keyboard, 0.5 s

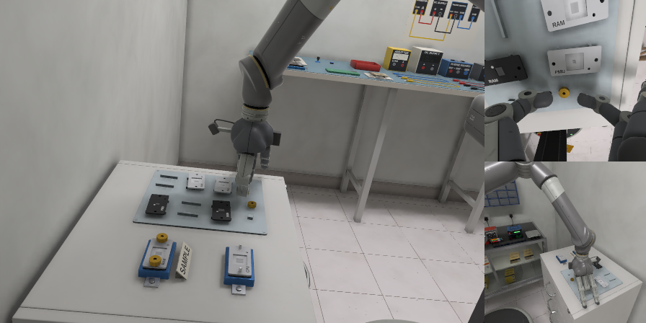R 60 442 853, 1 100 -1, 18 0 98, 38, tips 0 -32 158, 30 125 157, 0 30 160, -30 125 157. Camera 463, 5 40 91, 99 -12 0

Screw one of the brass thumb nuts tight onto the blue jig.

> f14 x11 thumb 0 6 0 middle 0 -7 0
